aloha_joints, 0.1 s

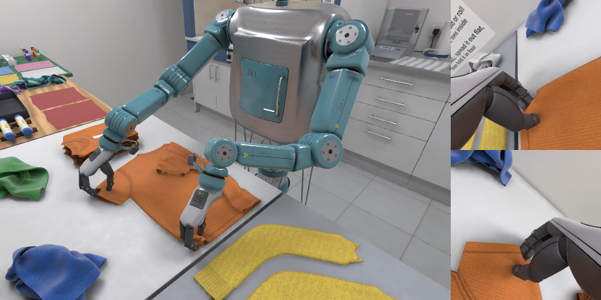R joints 61 6 -45 43 14 -57 43, 682 -154 836, 1 1 -100, 98 -18 1, 23, tips 15 27 125, 21 65 125, 4 65 125. L joints 38 13 -32 84 -1 -80 49, 582 185 836, 0 0 -100, -94 -34 0, 20, tips 15 -28 125, 21 -63 126, 4 -64 125. Torso joints 329. Base. Camera 822 543 1364, -58 -61 -54, -72 69 0
[0.655, 0.223, -0.555, 1.462, -0.018, -1.391, 0.852, 0.21, 0.015, -0.028, 0.125, 0.021, -0.063, 0.126, 0.004, -0.064, 0.125, 1.058, 0.101, -0.793, 0.759, 0.252, -0.993, 0.747, 0.24, 0.015, 0.027, 0.125, 0.021, 0.065, 0.125, 0.004, 0.065, 0.125, 0.329, 0.000, 0.000, 0.000]

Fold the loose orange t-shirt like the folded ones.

[0.651, 0.224, -0.556, 1.467, -0.019, -1.392, 0.854, 0.11, 0.015, -0.033, 0.125, 0.021, -0.057, 0.126, 0.004, -0.059, 0.125, 1.047, 0.106, -0.795, 0.776, 0.247, -1.001, 0.755, 0.14, 0.015, 0.032, 0.125, 0.021, 0.060, 0.125, 0.004, 0.060, 0.125, 0.329, 0.000, 0.000, 0.000]
